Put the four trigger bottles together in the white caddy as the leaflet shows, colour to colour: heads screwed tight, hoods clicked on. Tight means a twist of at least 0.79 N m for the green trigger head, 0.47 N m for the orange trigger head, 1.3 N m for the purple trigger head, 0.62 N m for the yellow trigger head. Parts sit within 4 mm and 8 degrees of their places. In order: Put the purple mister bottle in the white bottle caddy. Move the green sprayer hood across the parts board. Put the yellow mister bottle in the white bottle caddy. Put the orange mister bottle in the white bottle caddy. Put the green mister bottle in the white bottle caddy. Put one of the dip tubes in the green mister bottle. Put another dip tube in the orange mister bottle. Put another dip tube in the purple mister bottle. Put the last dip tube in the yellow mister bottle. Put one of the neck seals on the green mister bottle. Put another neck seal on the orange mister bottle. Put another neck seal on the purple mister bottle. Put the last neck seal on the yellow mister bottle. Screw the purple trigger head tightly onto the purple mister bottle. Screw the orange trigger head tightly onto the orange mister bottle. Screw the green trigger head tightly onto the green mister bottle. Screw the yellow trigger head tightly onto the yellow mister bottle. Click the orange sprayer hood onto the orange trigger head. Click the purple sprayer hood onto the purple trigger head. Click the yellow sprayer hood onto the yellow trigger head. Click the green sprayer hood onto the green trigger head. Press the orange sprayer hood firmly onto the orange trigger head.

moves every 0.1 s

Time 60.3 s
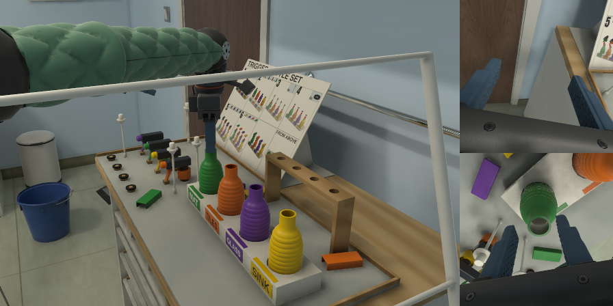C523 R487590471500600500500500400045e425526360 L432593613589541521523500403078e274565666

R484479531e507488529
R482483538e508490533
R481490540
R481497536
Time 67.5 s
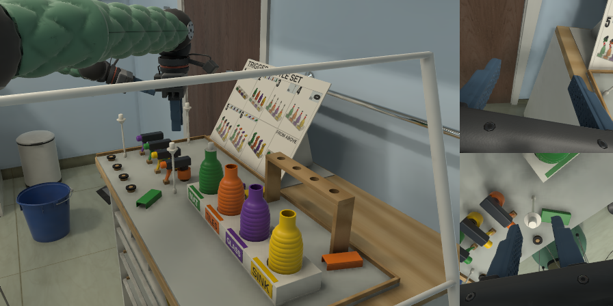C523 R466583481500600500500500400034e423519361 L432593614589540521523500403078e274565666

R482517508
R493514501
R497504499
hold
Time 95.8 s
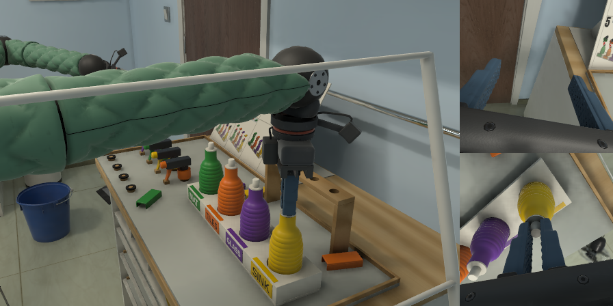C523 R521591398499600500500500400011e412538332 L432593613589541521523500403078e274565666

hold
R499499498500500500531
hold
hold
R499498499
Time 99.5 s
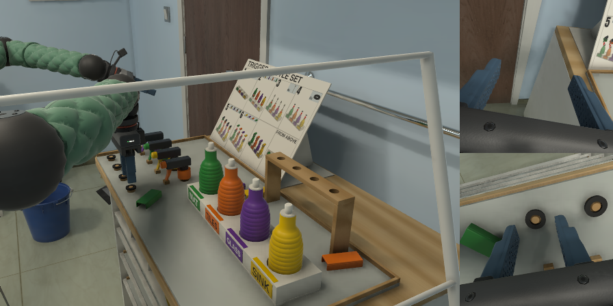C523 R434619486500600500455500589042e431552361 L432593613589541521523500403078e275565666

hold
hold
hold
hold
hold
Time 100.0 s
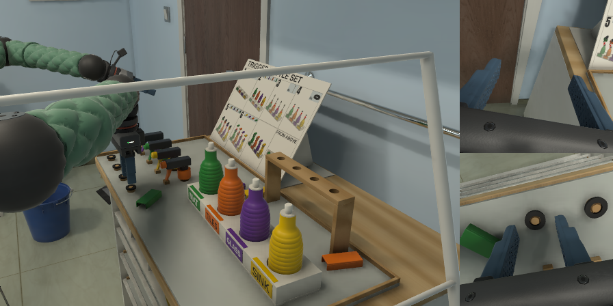C523 R434619486500600500455500589042e431552361 L432593614589541521523500403078e274565666

R499498499
hold
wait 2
R500506499
R501513498
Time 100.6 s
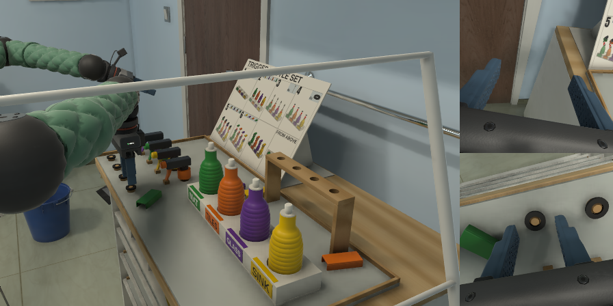C523 R435621486500600500455500589042e431553361 L432593613589541521523500403078e275565666

R501516498
R500513499500500500500
R499508499
hold
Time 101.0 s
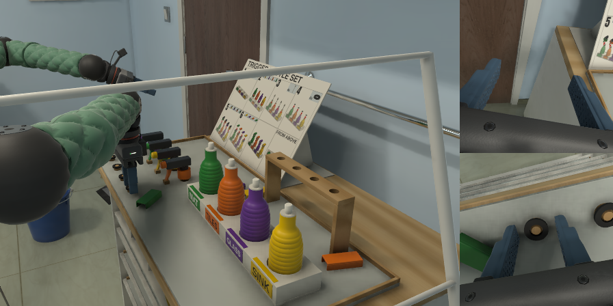C523 R435626486500600500455500589042e432556361 L432593613589541521523500403078e275565666

hold
hold
R499498499500500500460
R499498499500500500460
R499499499500500500460
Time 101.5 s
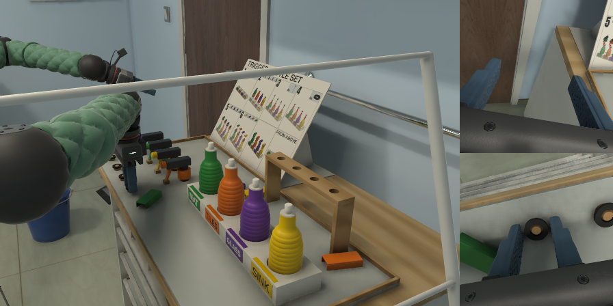C523 R435626486500600500455500589025e431556361 L432593613589541521523500403078e275565666

R499499499500500500468
hold
hold
R499494499
R500486499
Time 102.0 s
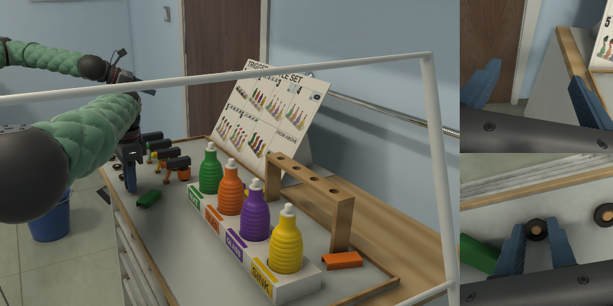C523 R435625486500600500455500589025e431556361 L432593613589541521523500403078e275565666

R504475498e500488502
R510465496e498481498 Le505500501
R519460492
R529460489
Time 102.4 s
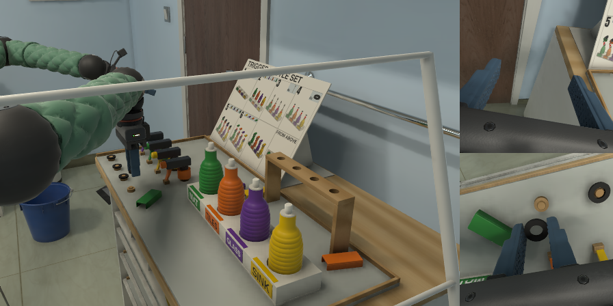C523 R439612485500600500455500589025e430549359 L432593613589541521523500403078e275566666

R537462487
R541467486
R543470485
R543470486e499489501
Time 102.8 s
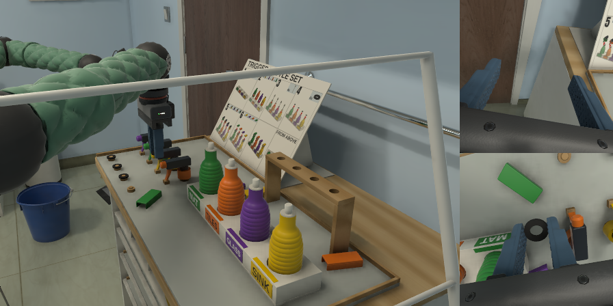C523 R456598479499600500455500589025e428544356 L432593613589541521523500403078e275565666

R544470485e500489504
R543472485e501491506
R544474484e502494508
R546474484e503494510
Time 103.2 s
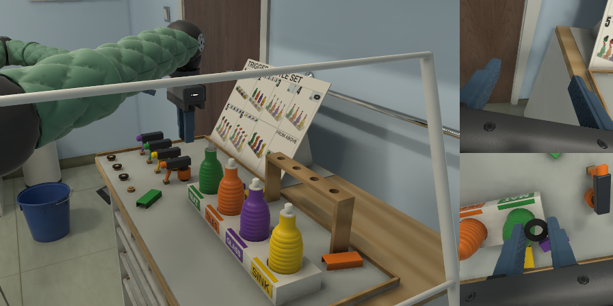C523 R475587473499600500455500589025e427539356 L432593613589541521523500403078e274565666

R538484487e504498510
R524500491
R510509495
R503506497
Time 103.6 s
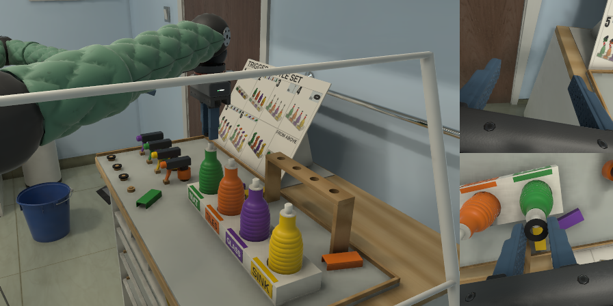C523 R487585469499600500455500589025e428539357 L432593613589541521523500403078e274565666

hold
hold
hold
hold
R499501499
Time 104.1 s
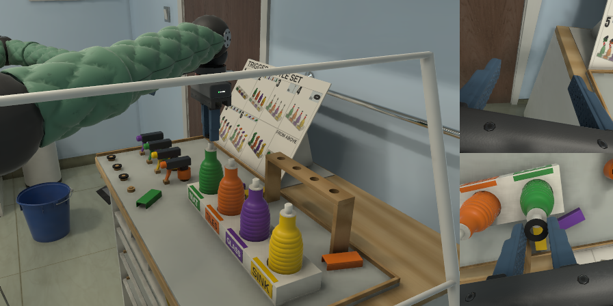C523 R487585469500600500455500589025e428539357 L432593613589541521523500403078e274565666

R499503499
R499504499
R499503499
R498504499
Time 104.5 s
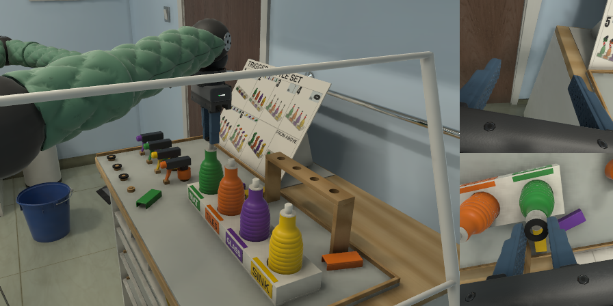C523 R487587469500600500455500589025e428540357 L432593613589541521523500403078e274565666

R498504499
R499504499
R500504499
R499504499
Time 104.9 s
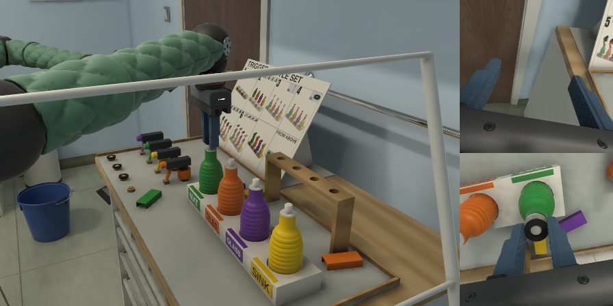C523 R487590469500600500455500589025e428541357 L432593613589541521523500403078e274565666

R499504499
R498504499
R498504499
R499503499
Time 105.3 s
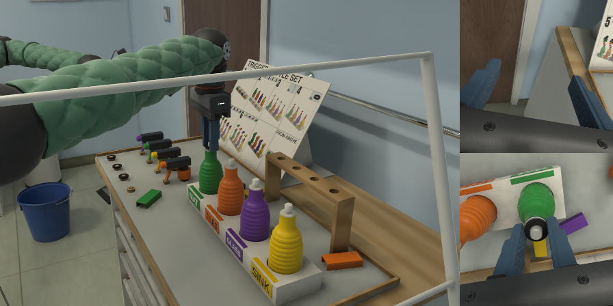C523 R487592469500600500455500589025e428543357 L432593613589541521523500403078e274565666

hold
R499499499
hold
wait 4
R499499499500500500517
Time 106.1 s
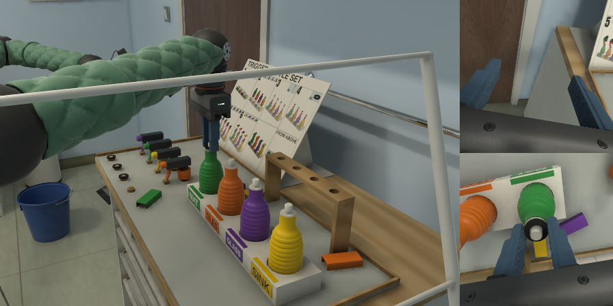C523 R487592469500600500455500589025e428543357 L432593613589541521523500403078e274565666

hold
hold
R499499499
R497492500
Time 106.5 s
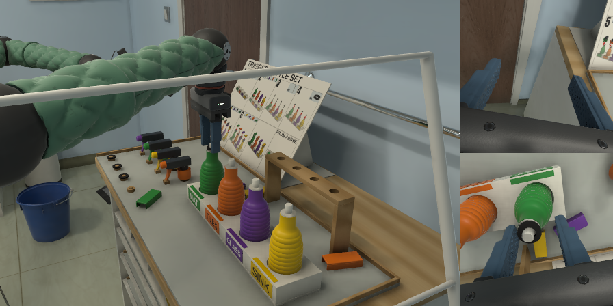C523 R487592469500600499455500589042e428543357 L432593613589541521523500403078e274565666

R495479501
R483476507
R466485516
R454501523
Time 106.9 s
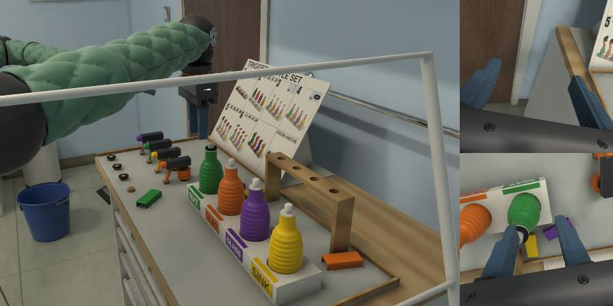C523 R477585474500600500455500589042e428539358 L432593613589541521523500403078e274565666

R452514525e505504510
R454522524e506507511
R454523523e507509513
R453524523e508510516
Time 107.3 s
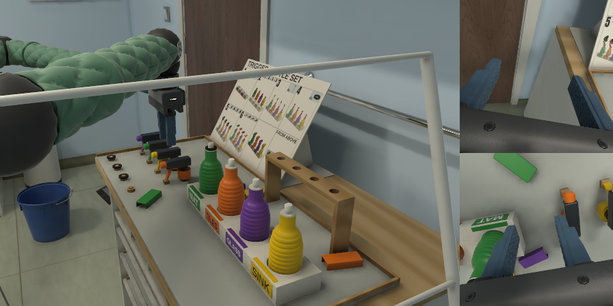C523 R458594485500600500455500589042e430541361 L432593613589541521523500403078e275565666

R453524524e509511519
R454525524501500500500e509511520
R453525523
R454525523
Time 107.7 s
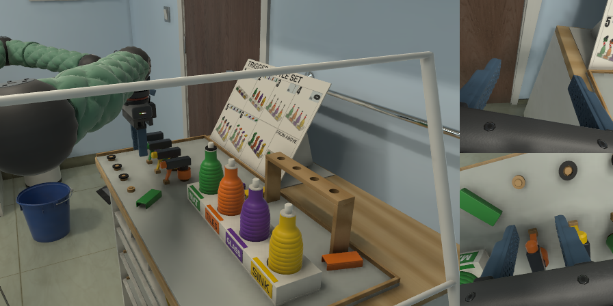C523 R439605496500600500455500589042e433544369 L432593614589541521523500403078e275565666

R456527522
R464529518
R478527510
R489520504
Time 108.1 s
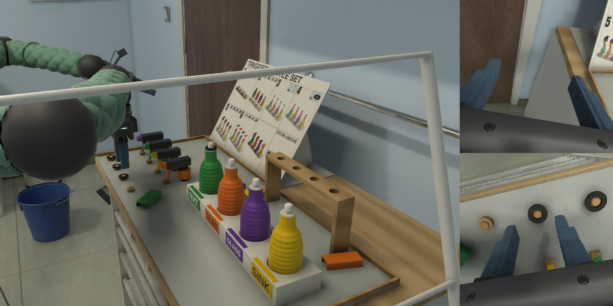C523 R427618503500600500455500589042e436550377 L432593614589541521523500403078e275565666

R496509500
R499501499
hold
hold
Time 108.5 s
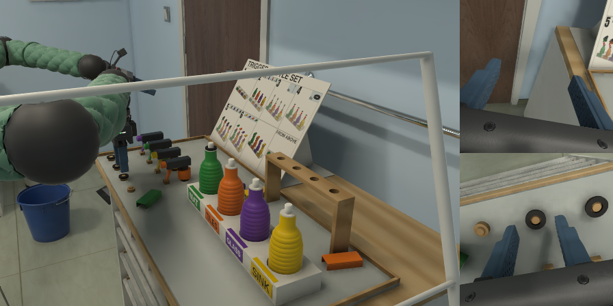C523 R426619503500600500455500589042e437552378 L432593613589541521523500403078e275565666

R500506499e501502505
R500513499e502508504
R500515499e502512503
R500513499e502509504
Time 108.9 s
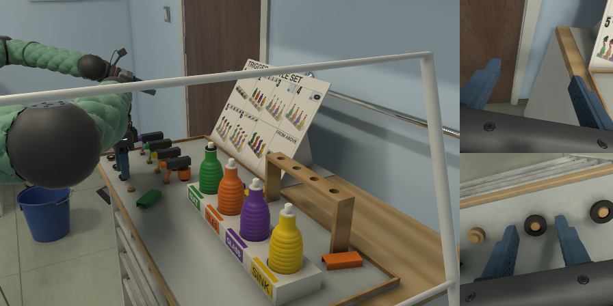C523 R427625503500600500455500589042e437554378 L432593613589541521523500403078e275564666

R499507499e501506504 Le504502501
R499500499
hold
hold
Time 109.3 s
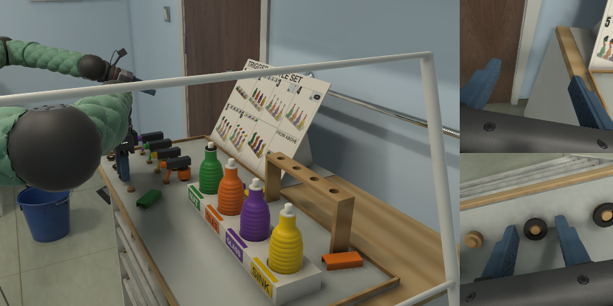C523 R426626503500600500455500589042e437555378 L432593614589541521523500403078e275565666

R499499499500500500460
R499499499500500500460
R500499499500500500460
R500499499500500500466
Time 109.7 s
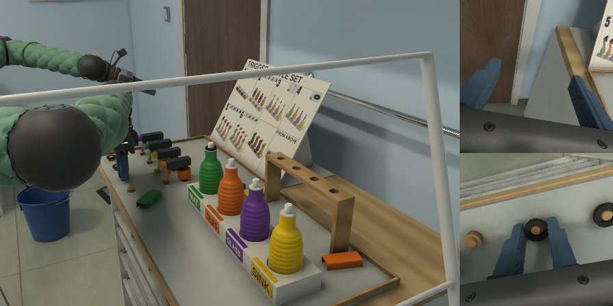C523 R427626503500600500455500589025e437555378 L432593613589541521523500403078e275565666

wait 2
R499497499
R499490498
R502483496
R512477489500501500500
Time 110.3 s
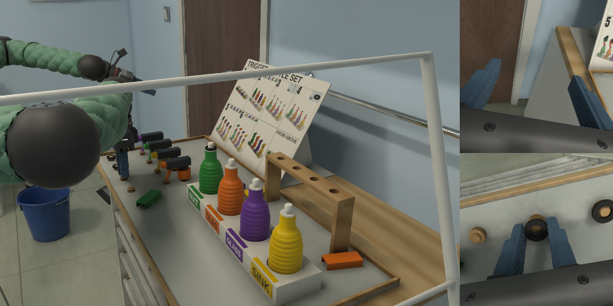C523 R427623503500600500455500589025e437553377 L432593613589541521523500403078e275565666

R522474481500503500500
R530474475
R535475471500502500500
R537477470500502500500
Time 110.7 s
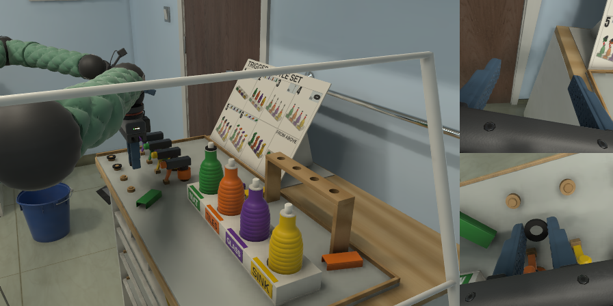C523 R439612493500600500458500591025e433549367 L432593613589541521523500403078e275565666

R538477469500502500500e491492478
R537478470500502500500e491491479
R538477470500503500500
R538478469500503500500
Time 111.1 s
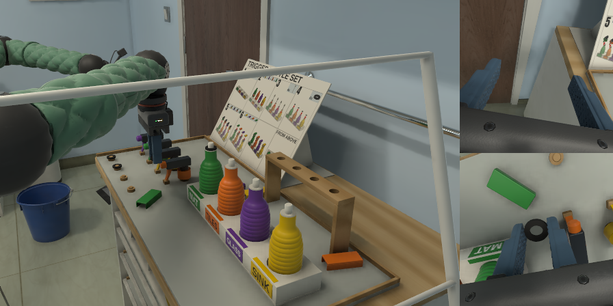C523 R455603480499600501461499592025e429545357 L432593613589541521523500403078e274565666

R538478468500503499500
R537478469
R537477469499502499500
R538477469499503500500
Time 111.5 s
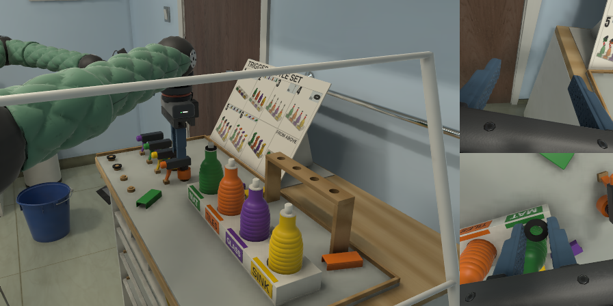C523 R471594467500600500464499593025e425543349 L432593613589541521523500403078e274565666

R538477470500503500500e496492495
R537478470
R537478469500502499500
R538481468
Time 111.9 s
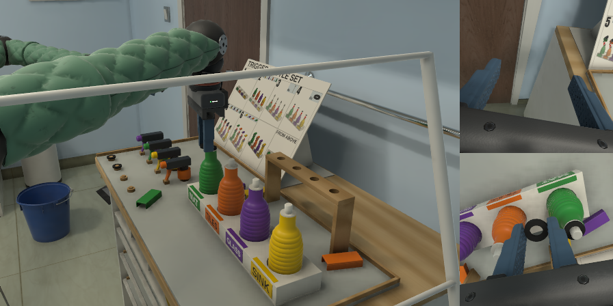C523 R487586455499600501468499595025e422540346 L432593613589541521523500403078e274565666

R536485470500503500500
R526498478
R513510488499502499500
R504510495
